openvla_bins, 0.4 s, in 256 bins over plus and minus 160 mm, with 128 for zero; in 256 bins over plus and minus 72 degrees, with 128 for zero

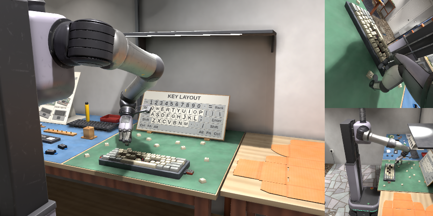R -134 146 1130, 1 98 21, -8 21 -97, 12, tips 14 22 91, 14 57 92, 5 36 62, -8 34 56. Base. Camera 421, -1 -97 -22

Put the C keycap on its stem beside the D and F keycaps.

128 129 129 128 127 128 39 128 128 128 128 128 128 128 128 128 128 128 128 128 128 128
